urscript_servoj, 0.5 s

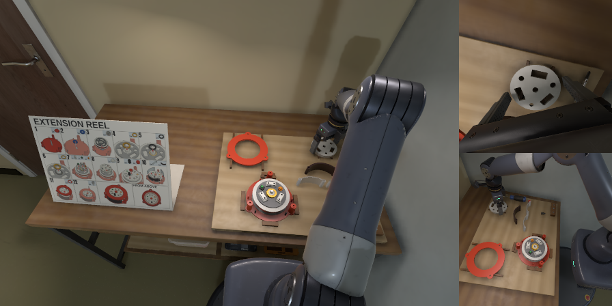R joints 18 60 59 0 61 -48, 615 -178 843, 0 0 -100, 49 -87 0, 109. Torso joints 491. Base. Camera 17 158 1511, 62 5 -78, 7 -100 0
servoj([0.3124, 1.0482, 1.0214, 0.0067, 1.0696, -0.8309])
rq_move(2)
set_torso([0.491])
set_base([0.000, 0.000, 0.0000])

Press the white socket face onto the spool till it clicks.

servoj([0.3124, 1.0494, 1.0205, 0.0062, 1.0710, -0.8306])
rq_move(105)
